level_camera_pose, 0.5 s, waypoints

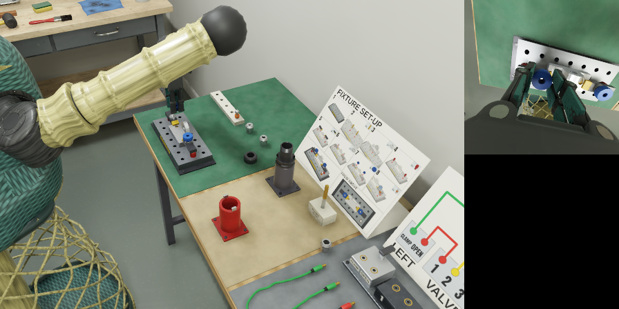R -213 920 1337, 0 100 -1, 40 -1 -92, 33. Camera 1894, 0 66 75, 100 0 0
R447730584500600499540499408033

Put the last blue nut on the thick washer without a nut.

R443732584500600499544499410000
